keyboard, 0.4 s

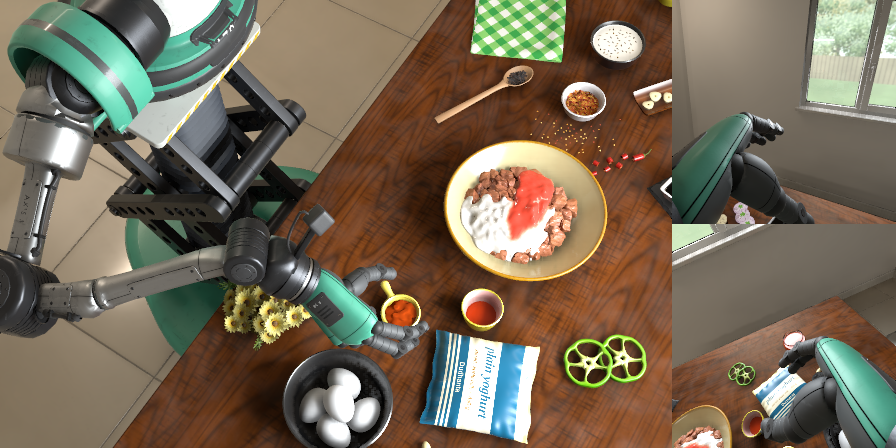R 22 1111 492, 66 63 41, 41 16 -90, 66, tips 15 7 125, 24 88 126, 6 88 125, -10 40 66, -22 39 59. L 248 902 866, 37 59 -72, -90 43 -11, 96, tips 15 12 123, 21 -106 124, 4 -106 125, -13 -107 122, -28 -104 102. Camera 1383, -5 88 48, 100 5 0

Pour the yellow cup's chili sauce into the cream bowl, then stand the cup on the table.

R> d35 f85 w25 k5 q7 l3 z2 thumb 0 -3 0 middle 1 1 0
